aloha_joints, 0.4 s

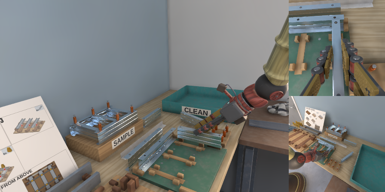R joints 78 45 17 91 -86 -39 -142, 344 -666 79, 69 -26 -67, -36 -93 -1, 18. Torso joints 310. Base. Camera 378 24 431, 23 -93 -30, -97 -22 -7
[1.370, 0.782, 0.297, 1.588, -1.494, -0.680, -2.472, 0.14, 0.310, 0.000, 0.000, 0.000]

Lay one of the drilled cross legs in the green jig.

[1.348, 0.809, 0.313, 1.558, -1.445, -0.674, -2.510, 0.00, 0.310, 0.000, 0.000, 0.000]
